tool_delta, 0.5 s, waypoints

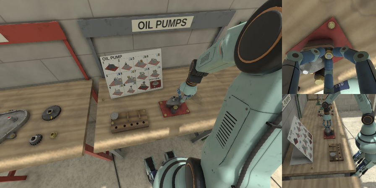R 277 553 388, 1 100 0, 57 0 -82, 18, tips 0 -18 145, 14 8 145, -15 8 146. Base. Camera 633, 0 79 61, 100 0 0

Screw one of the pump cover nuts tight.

R500500500500500431482t500511496i486492493m515492492
